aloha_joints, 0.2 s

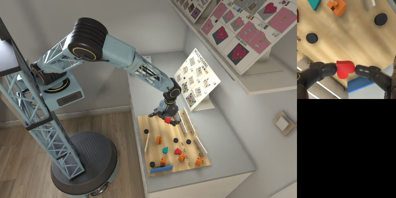R joints 72 50 37 100 -42 44 -121, 539 -488 84, 0 -1 -100, -31 95 -1, 34, tips 0 -31 158, 30 110 169, 0 27 159, -30 110 169. Torso joints 599. Camera 50 -967 966, 41 57 -71, 82 -57 1
[1.254, 0.880, 0.646, 1.749, -0.738, 0.766, -2.116, 0.22, 0.000, -0.031, 0.158, 0.030, 0.110, 0.169, 0.000, 0.027, 0.159, -0.030, 0.110, 0.169, 0.599]

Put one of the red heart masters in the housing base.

[1.199, 0.836, 0.635, 1.798, -0.698, 0.748, -1.975, 0.12, 0.000, -0.029, 0.158, 0.030, 0.116, 0.164, 0.000, 0.023, 0.158, -0.030, 0.116, 0.164, 0.599]
